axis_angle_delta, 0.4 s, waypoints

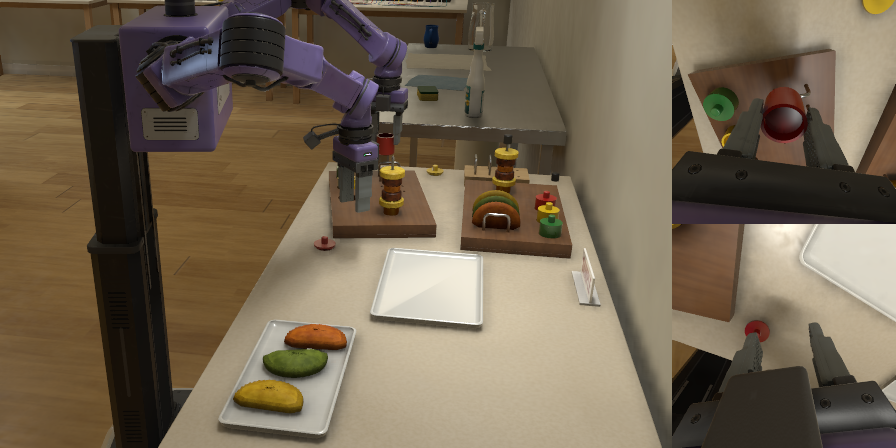R 403 -207 117, 1 -1 -100, 46 -89 1, 53. L 497 190 128, 1 0 -100, 95 -31 1, 45. Base. Camera 339 -1600 649, 2 92 -39, 100 -2 1

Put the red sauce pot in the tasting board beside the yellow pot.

right position: -5.8 3.1 -6.0; rotation: 0.83 0.38 0.41 0.8; gripper: 4.7
left position: -7.9 -12.6 -2.4; rotation: -0.17 0.18 -0.97 1.9; gripper: 4.1
base: 0.0 0.0 0.0
